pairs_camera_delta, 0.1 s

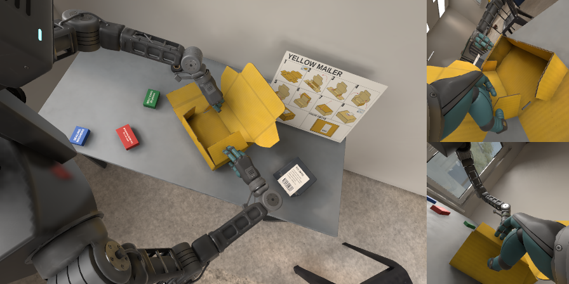R 62 62 881, -48 -36 80, -28 -80 -53, 52, tips 15 13 124, 24 80 126, 7 81 125, -10 40 66. L 5 -166 958, 19 15 97, -53 -82 23, 20, tips 17 -22 106, 17 -71 107, 6 -43 74, -10 -41 66. Base. Camera 913, 14 -34 -93

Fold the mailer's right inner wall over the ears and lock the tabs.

R: position x=-3 y=+1 z=+3 rotation rx=-0.4 ry=+0.0 rz=-0.1 grip=-2 thumb thumb_x=+0 thumb_y=-1 thumb_z=+0 index index_x=-1 index_y=+0 index_z=+0 middle middle_x=+0 middle_y=-5 middle_z=+0 ring ring_x=+0 ring_y=+0 ring_z=+0 | L: position x=-4 y=+3 z=+8 grip=-1 thumb thumb_x=+0 thumb_y=+0 thumb_z=+0 index index_x=-1 index_y=+0 index_z=+0 middle middle_x=+0 middle_y=+0 middle_z=+0 ring ring_x=+0 ring_y=+0 ring_z=+0 | base forward=+0 left=+0 turn_left=+0.0
